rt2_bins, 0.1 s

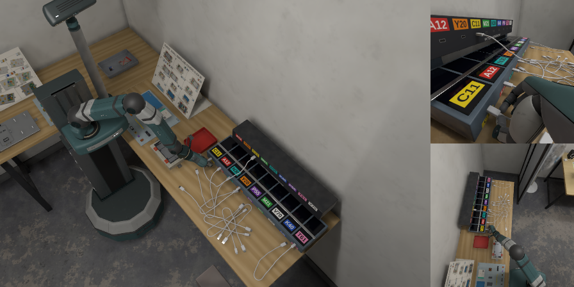R 496 449 25, -7 58 -81, 100 5 -5, 0, tips 15 35 107, 18 56 109, 7 44 64. Base. Camera 1367 -139 1703, -46 34 -82, 63 78 -3

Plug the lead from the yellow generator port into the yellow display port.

0 128 127 128 128 128 128 238 128 124 130 127 133 130 128 129 127 128 128 128
